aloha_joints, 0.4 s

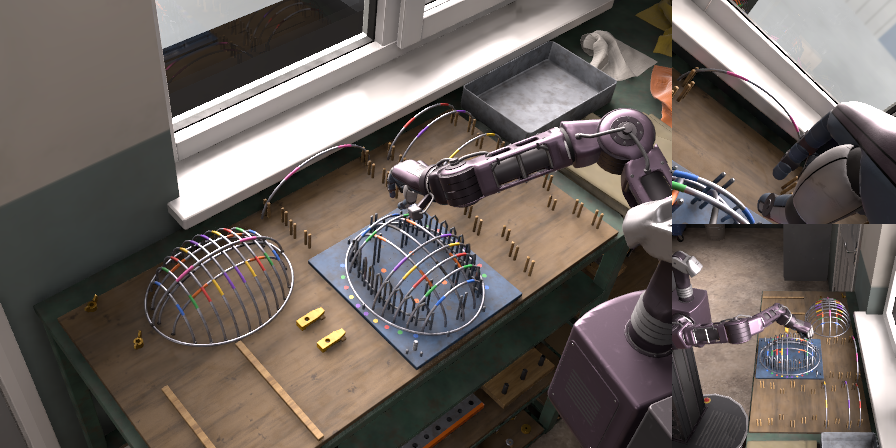R joints 112 7 -111 94 55 -62 92, 570 104 159, 25 5 -97, 95 18 26, 6, tips 12 26 104, 13 53 105, 6 37 62, -8 34 55, -18 33 50. Torso joints 614. Base. Camera -387 679 1269, 62 -29 -73, -40 -92 3
[1.949, 0.127, -1.941, 1.642, 0.966, -1.083, 1.613, 0.07, 0.012, 0.026, 0.104, 0.013, 0.053, 0.105, 0.006, 0.037, 0.062, -0.008, 0.034, 0.055, -0.018, 0.033, 0.050, 0.614, 0.000, 0.000, 0.000]

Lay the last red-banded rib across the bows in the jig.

[1.947, 0.124, -1.942, 1.635, 0.967, -1.081, 1.609, 0.07, 0.012, 0.026, 0.104, 0.012, 0.053, 0.105, 0.006, 0.037, 0.062, -0.008, 0.034, 0.055, -0.018, 0.033, 0.049, 0.614, 0.007, 0.002, 0.033]
